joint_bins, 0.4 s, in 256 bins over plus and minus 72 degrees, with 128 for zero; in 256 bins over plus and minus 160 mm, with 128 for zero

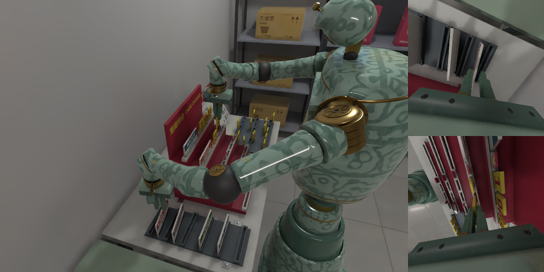R joints 78 10 -65 87 127 -142 -149, 473 -21 273, 0 0 -100, 100 8 0, 5. L joints 74 44 -85 65 107 -89 -30, 548 362 96, 0 0 -100, 98 22 0, 16. Torso joints 378. Base. Camera 138 834 824, 35 -74 -58, -91 -40 -3

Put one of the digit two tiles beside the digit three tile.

119 127 130 128 117 130 123 0 128 128 128 128 128 128 128 37 128 128 128 128
